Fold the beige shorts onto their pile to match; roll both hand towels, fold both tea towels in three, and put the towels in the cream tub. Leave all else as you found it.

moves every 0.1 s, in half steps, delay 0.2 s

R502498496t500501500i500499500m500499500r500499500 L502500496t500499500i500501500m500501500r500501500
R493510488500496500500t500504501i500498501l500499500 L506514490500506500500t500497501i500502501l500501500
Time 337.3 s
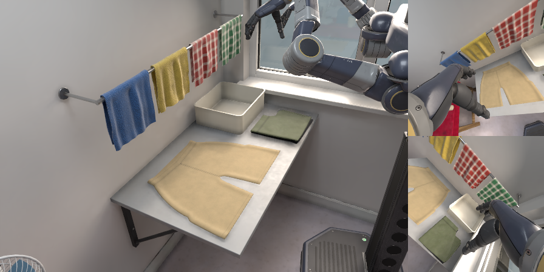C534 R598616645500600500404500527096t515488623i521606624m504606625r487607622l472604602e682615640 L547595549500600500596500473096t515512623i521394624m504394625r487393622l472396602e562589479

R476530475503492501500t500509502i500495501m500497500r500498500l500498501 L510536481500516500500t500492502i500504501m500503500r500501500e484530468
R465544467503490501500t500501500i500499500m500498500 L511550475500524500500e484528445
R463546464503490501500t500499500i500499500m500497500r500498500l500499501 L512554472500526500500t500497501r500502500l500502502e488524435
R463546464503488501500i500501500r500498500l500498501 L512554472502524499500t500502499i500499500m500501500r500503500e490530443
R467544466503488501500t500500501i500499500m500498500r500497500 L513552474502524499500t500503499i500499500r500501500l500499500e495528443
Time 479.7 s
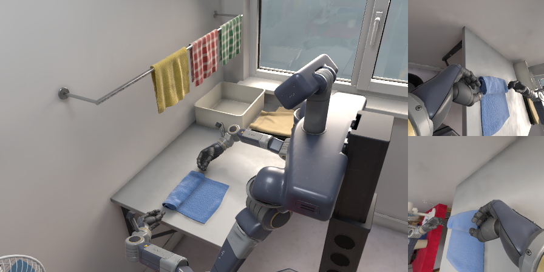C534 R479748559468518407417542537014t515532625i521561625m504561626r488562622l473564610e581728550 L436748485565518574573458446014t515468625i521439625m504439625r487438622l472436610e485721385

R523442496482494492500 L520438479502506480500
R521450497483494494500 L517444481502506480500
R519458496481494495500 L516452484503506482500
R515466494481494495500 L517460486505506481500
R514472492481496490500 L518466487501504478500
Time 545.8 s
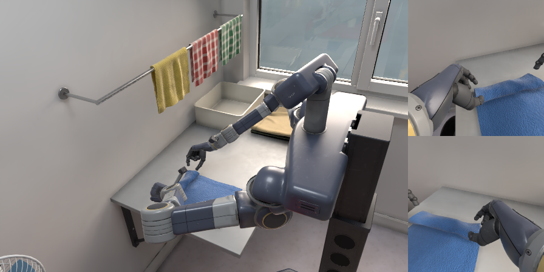C534 R468746554461584462418488556021t515522624i515572626m506543574r490541566l479539560e575669579 L441746509514584552589512456020t515478624i515428625m506457574r490460566l479461559e457669402

R503528498 L502528499
R502524499 L501524497
R502520499 L501520497
R502518499 L502518499
R502514499 L500514500
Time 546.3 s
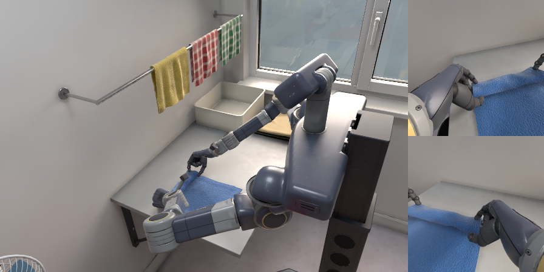C534 R468755554461584462418488556023t514520624i515573626m506543574r490541566l479539560e577679578 L442755510514584552589512456023t515479624i515427625m506457574r490460566l479461559e458679402

R501510497 L502510499
L502506499
R501500497
hold
hold
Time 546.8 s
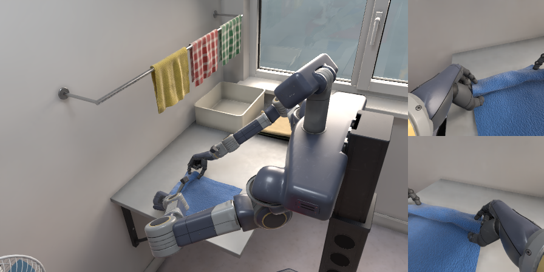C534 R468758554461584462418488556023t514520624i515573626m506543574r490541566l479539560e577683577 L442758510514584552589512456023t515479624i515427625m506457574r490460566l479461559e458683402

Rt501505500i500495500 Lt500496500i500504500
Rt501506500i500494500 Lt500495500i500505500
Ri500494500 Lt500495500i500505500
Rt500504500i500495500 Lt500496500i500505500
Rt500501500i500498500 Lt500496500i500504500
Rt501514497i502485496m500500499r500500499l500500499 Lt501488497i502513496m500500499r500500499l500499499
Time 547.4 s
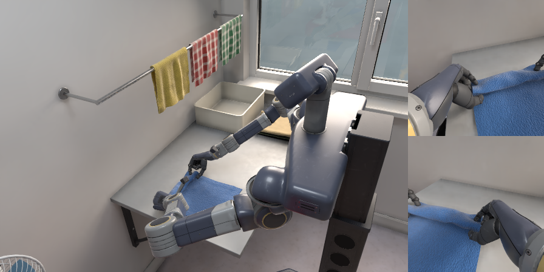C534 R468758554461584462418488556015t515526624i515568626m506543574r490541566l479539560e577683577 L442758510514584552589512456015t515474624i515431626m507457574r490460566l479461559e458683402

Rt502526491i504473490m500500497r500500497l500500497 Lt502475492i504525491m500500497r500500497l500500498
Rt503528489i505473488l501500497 Lt503472489i505528488l501500497
Rt502523490i504478489m500500497r500500497 Lt503477490i504523489m500500497r500500497l501500497
Rt502526488i505475487m500500497r500500497l501501498 Lt504475488i505525487m500500497r500500497
Rt503526488i506474487m500500497l500500498 Lt504474488i505526487m500500497r500500497l500500498
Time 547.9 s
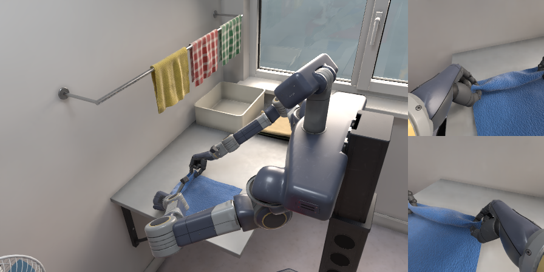C534 R468758554461584462418488556000t516537622i516556623m507543571r490541563l479539557e577683577 L442758510514584552589512456000t515463622i516444623m507457571r490460563l479461557e458683402

Rt503527487i505473485m500500497r500500497l500500498 Lt504473487i505527486m500500497r500500497l500500498
Rt503528487i506472485m500500497r500500497l500500498 Lt504473487i505528486m500500497r500500497l500500498
Ri506471485m500500497l500501498 Lt504472487i505529485m500500497l500499498
Rm500500497r500501497l500501498 Lt504471486m500500497r500499498l500499498
Rt503529486m500500497l500501498 Lt504470486i505530484
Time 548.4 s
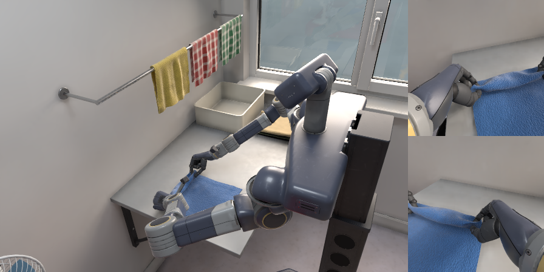C534 R468758554461584462418488556000t516538622i516556623m507543567r490540559l479540554e577683577 L442758510514584552589512456000t515462622i517444624m507457566r490460559l479461553e458683402

Rt503530486i506470484m500501498 Lm500499498r500499498l500499499
R502498499r499501499l500501499 L501496497502500499500t504469485i506531483r499499499l500499499
R504488500496498505500t503531485m500501499 L502486496506502499500m500499499
R508474498492496507500i506469483r499502499 L506476494510504497500t504468484r499499499l500499499
R511466496491496508500 L509468492511504496500i507532482r500498499
R513462495492496509500 L510464490511504496500
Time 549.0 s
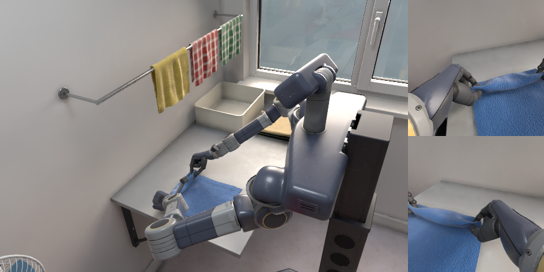C534 R469757554460582460418487556000t516537623i516556624m507545563r490542556l478542551e578683577 L442756510515582555589513456000t515462623i516444624m507455563r490459557l478459551e459684401

R513460495492496509500t503532484i506468482 L512462489511504496500
R514460492492496509500 L512458489514506496500
R518456492488490511500 L516454488517510497500
R522450490486484515500 L519452485520516495500
R525446490487482517500t503532484 L522448482523518496500
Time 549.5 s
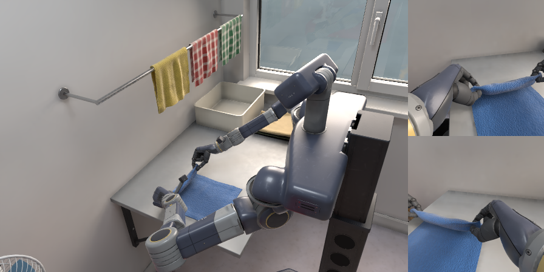C534 R472746552455575451417485553000t516537623i517556625m507545563r490543556l478542551e585679578 L445746508521575563587515454000t515462623i516444625m507455563r490457556l478458551e461683391

R527442487488482519500 L526442480523518496500
R530440485485482518500 L529438478523518496500
R532436484485480518500e530484496 L531436477523518496500
R534434483485480518500e532484495 L531436477523520496500
R534434483485482518500 L531434477521520497500
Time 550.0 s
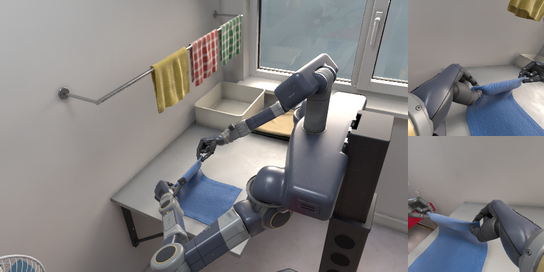C534 R479729548454559434412477542000t517537623i517555625m507545563r490543556l478542551e594672578 L452729503534559573579523444000t516462623i516444625m507455563r490457556l478458551e466684379

R532434484485482518500 L531432477523518496500e518498471
R530434485485482518500 L529434478522518494500e519506473
R527436487485482518500 L528436481522518494500e515508482
R525438488488482519500 L523438484522518499500
R523440489495484524500 L521440485524516505500
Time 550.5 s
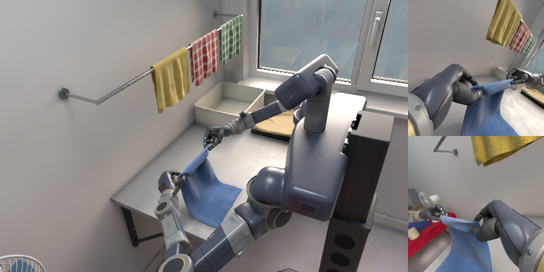C534 R488710543458542420410467530000t517537623i517556625m507545563r490543556l478542551e602668577 L461710498549542576570533436000t517462623i516444625m507455563r490457556l478458551e472683369

R522440490500488528500 L520442486525512511500
R520442491501492530500 L519442485525508515500
R519442489501492530500 L517440486525508515500t502468484
R519442489503490529500 L516442488525510515500
R518442492503490529500 L515444489523508516500
